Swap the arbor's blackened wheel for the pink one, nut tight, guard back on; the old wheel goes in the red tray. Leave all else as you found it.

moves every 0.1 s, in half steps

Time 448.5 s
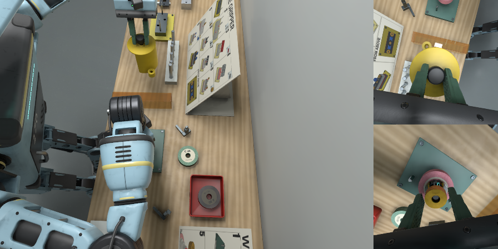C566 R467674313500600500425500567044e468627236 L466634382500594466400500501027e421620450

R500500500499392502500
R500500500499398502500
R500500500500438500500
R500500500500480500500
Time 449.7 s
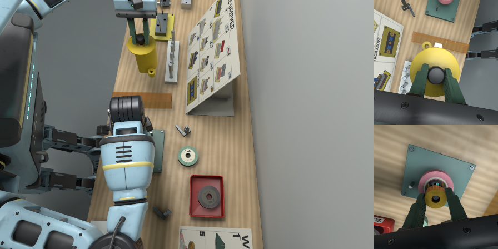C566 R467674313499600500464500593035e468628236 L466634382500594466400500501027e421619450

R500500500499608497500e501494498
R500500500498608499500
R500500500498610499500
R500500500498608499500
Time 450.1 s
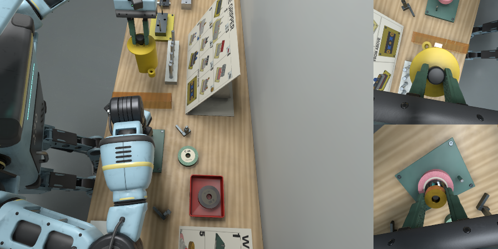C566 R467674313500600501545500590035e468627236 L466634382500594466400500501027e421620450

R500500500498608499500
R500500500498610499500e502494501
R500500500498608499500
R500500500498608499500
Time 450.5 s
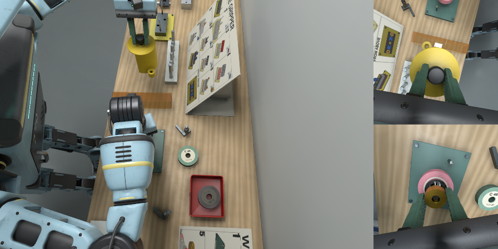C566 R467674313500600500596500528035e468627236 L466634382500594466400500501027e421620450

R500500500498608499500
R500500500500608500500
R500500500500608500500e499496497
R500500500498610499500
